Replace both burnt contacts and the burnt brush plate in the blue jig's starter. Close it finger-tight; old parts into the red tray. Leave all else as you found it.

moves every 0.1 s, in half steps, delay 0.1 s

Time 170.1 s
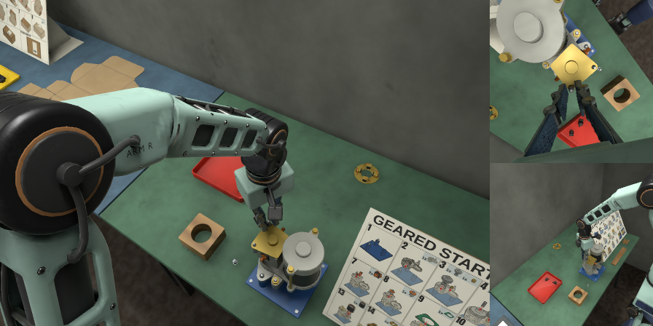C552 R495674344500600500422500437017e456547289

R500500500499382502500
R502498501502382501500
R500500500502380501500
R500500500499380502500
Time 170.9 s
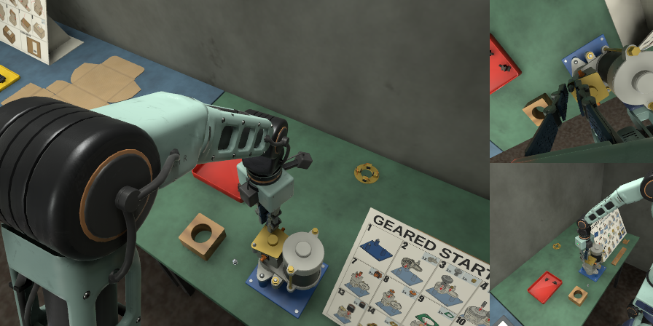C552 R495674344500600501578500438017e466547284

R500500500500382500500
R500502500499384502500
R500502500499382502500
R500500500502380501500
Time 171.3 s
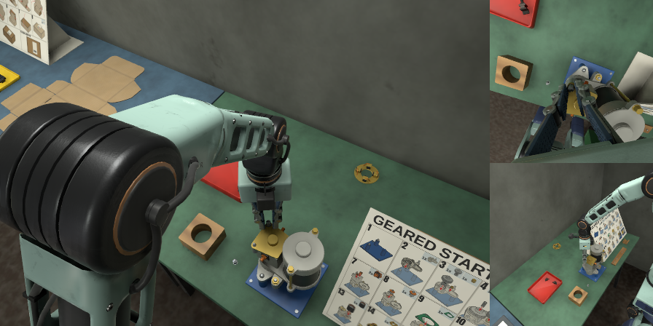C552 R495674344500600500597500523017e471547282

R500498500502382501500
R500498500500382500500
R500500500500382500500
R500502500499382502500
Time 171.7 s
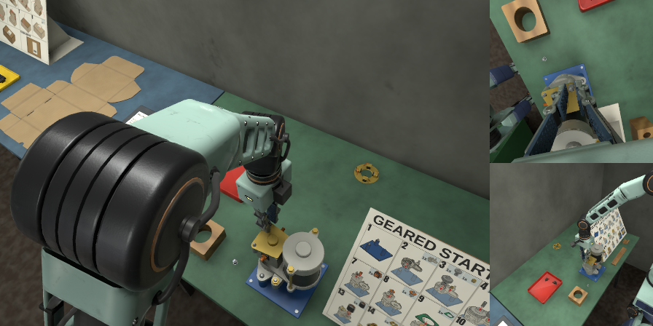C552 R495674344500600500543500590017e475547280

R500500500499382502500
R500500500502384501500
R500500500502392501500
R500500500500414500490
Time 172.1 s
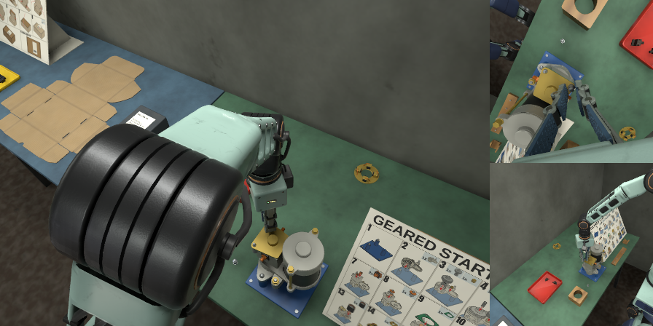C552 R495674344500600500469500595017e480548278

R499500502500454500500
hold
hold
R500500500500516500500
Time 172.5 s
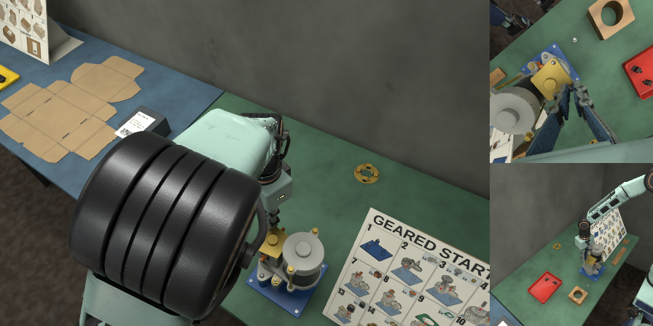C552 R495674344500600500443500582010e483549277

R500500500500554500500
R500500500500588500500
R500500500500608500500
R500502500498616499500
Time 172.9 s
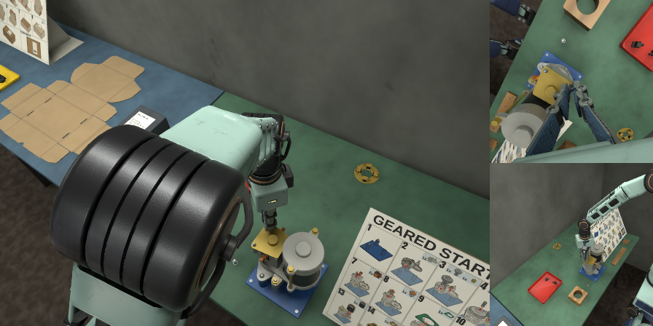C552 R495674344500600501496499600009e479548278

R500502500498620499500
R500502500498620499500
R500502500501620498500
R500502500499618497500
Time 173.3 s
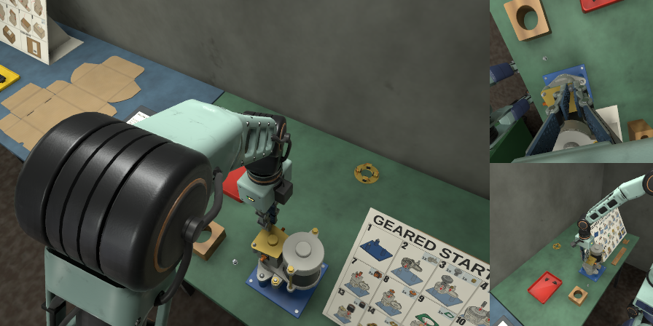C552 R495674344500600500576500565010e473547281

R500502500498620499500
R500502500500620500500
R500502500500620500500
R500502500498620499500
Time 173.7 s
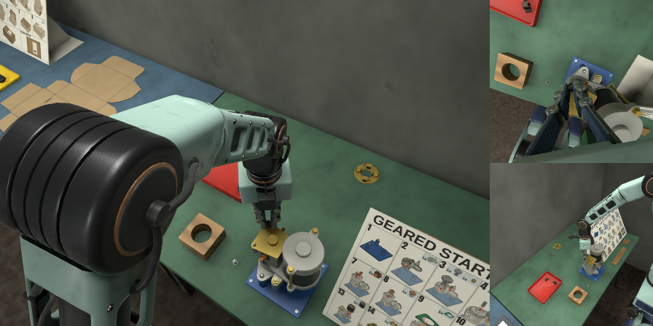C552 R495674344500600501598500481010e468547283

R500502500498620499500
R500502500499620497500
R500502500501620498500
R500502500501616498500
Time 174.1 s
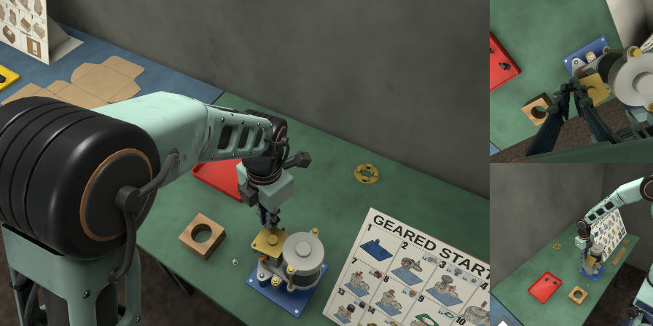C552 R495674344500600500555500417010e465547285

R500502500500618500500
R501502498498618499500
R501502498498618499500
R501502498498620499500
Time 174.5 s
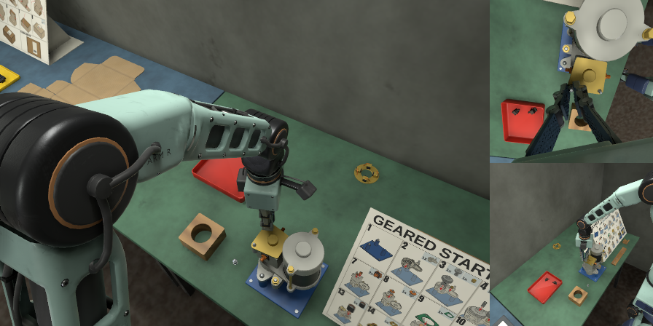C552 R495674344500600500459500409009e459547288

R501502498498618499500
R501502498499616497500
R501502498499608497500
R501502498498588499500
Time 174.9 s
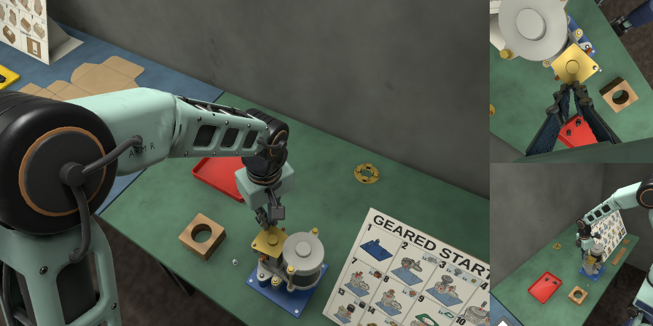C552 R495674344500600501404500471010e454548291

R501502498498546499500
hold
hold
R501502498500500500510
